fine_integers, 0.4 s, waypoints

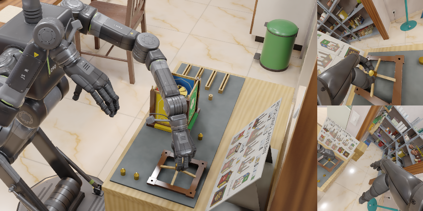R 416 -361 1365, 0 0 -100, 100 0 0, 96, tips 15 -12 123, 21 106 124, 4 106 125, -13 107 122, -28 104 102. L 586 -81 909, 0 0 -100, -63 77 0, 16, tips 15 -32 124, 24 -64 125, 6 -63 125, -10 -41 60, -21 -40 54. Base. Camera 867 -1164 2119, -25 73 -64, 94 35 3
41567,-36103,136540,-22190,-22200,7,9600,1494,-1202,12307,2112,10563,12425,394,10632,12533,-1255,10667,12163,-2815,10435,10223,58576,-8072,90884,10582,-29579,3,1650,1528,-3178,12371,2356,-6403,12545,620,-6253,12473,-1032,-4103,5959,-2131,-4012,5415,0,0,0

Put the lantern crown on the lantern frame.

41567,-36127,136533,-22203,-22211,17,9600,1492,-1200,12307,2112,10562,12425,393,10631,12533,-1256,10666,12164,-2816,10434,10224,58547,-7997,91055,10582,-29576,3,140,1576,-3731,12271,2339,-6096,12455,619,-5992,12380,-1031,-4212,5800,-2107,-4060,5369,6,-5,1
